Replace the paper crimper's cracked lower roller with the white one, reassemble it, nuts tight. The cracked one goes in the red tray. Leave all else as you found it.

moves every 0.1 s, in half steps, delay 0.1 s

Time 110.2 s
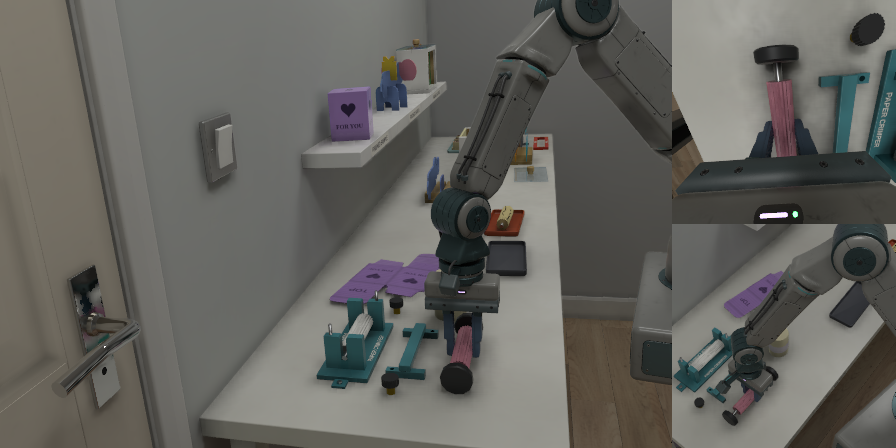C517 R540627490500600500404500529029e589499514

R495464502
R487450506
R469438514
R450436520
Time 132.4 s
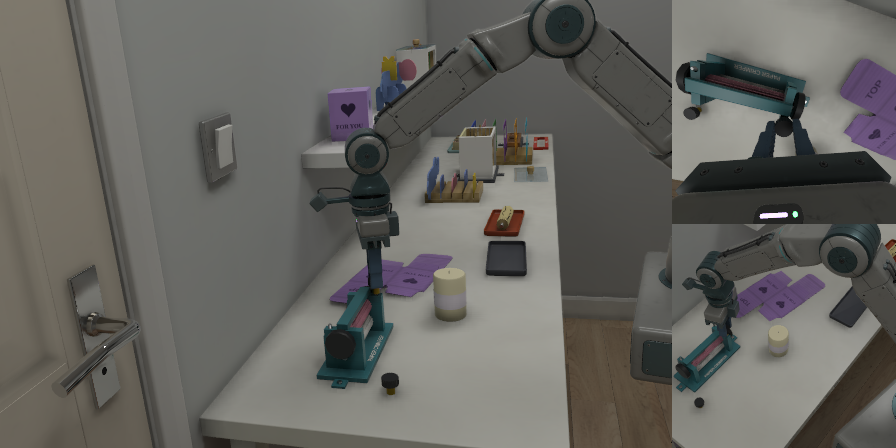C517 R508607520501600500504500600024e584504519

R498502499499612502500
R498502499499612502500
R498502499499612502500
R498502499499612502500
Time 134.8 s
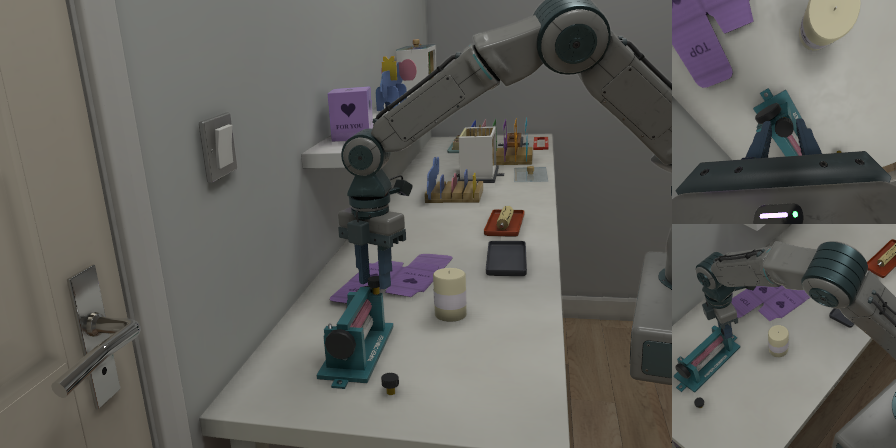C517 R507608520500600501581500442035e583506501

R499500502500386500500
R500500500500384500500
R500500500500384500500
R500500500500386500500
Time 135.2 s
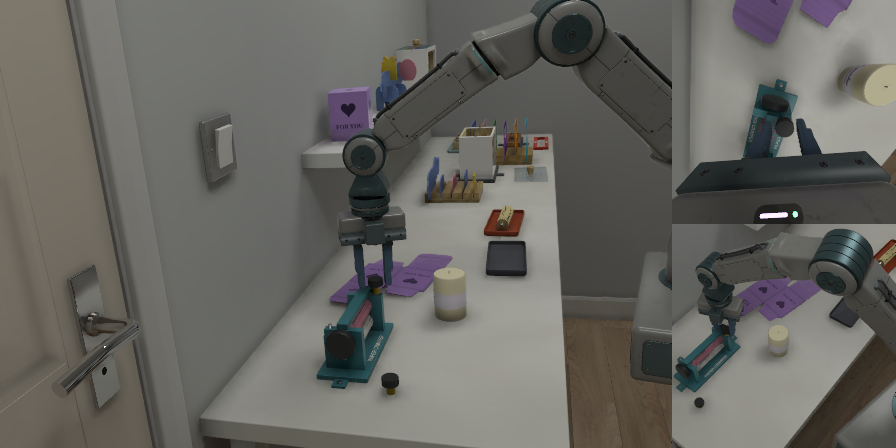C517 R507608520500600500598500520035e583505508

R502500501500386500500
R502500501500386500500
R501500503502386501500
R500500500502386501500
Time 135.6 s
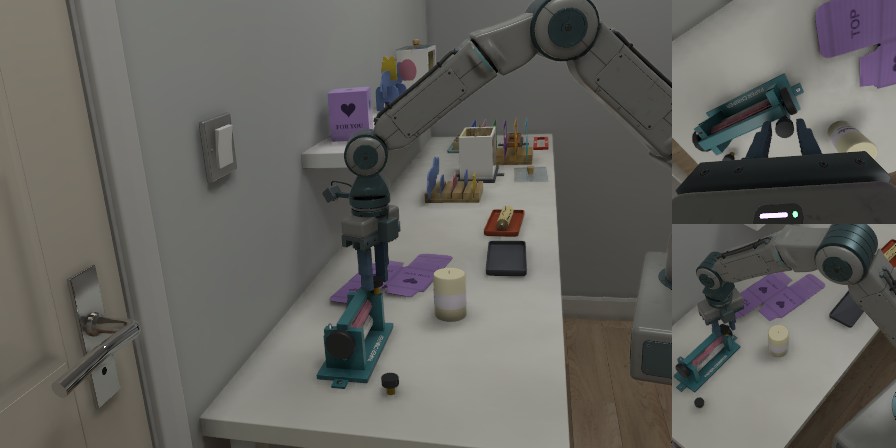C517 R507608520500600500552500585035e584504515

R500500500500386500500
R500500500500386500500
R499500502500386500500
R500500500502384501500
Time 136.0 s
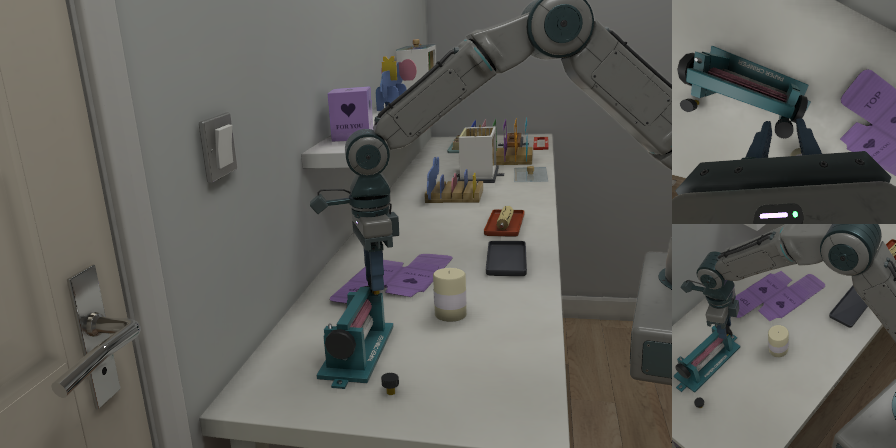C517 R507608520500600500474500597035e584505522

R500502500502384501500
R502502501502386501500
R502500501501386498500
R500500500501386498500
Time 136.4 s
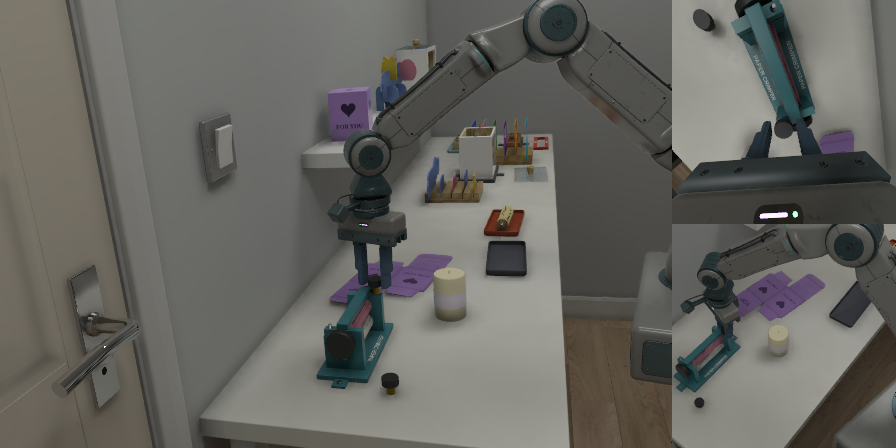C517 R507608520500600500412500547035e584506529

R500500500500386500500
R500500500500386500500
R500500500500386500500
R500500500500386500500
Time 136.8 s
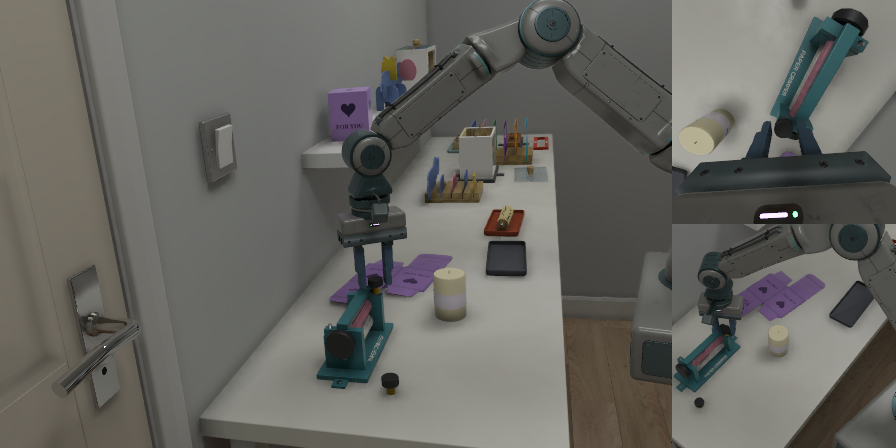C517 R508608520500600500405500468035e584508536

R500502500500386500500
R499500502502388501465
R500500500500408500500
R500500500500432500500
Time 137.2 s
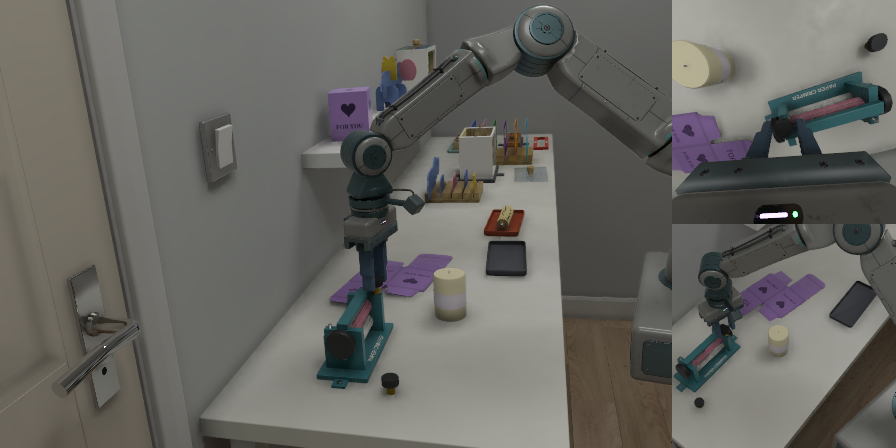C517 R507608520500600500458500409026e584511543

R500500500500464500500
hold
R500500500500498500500
hold
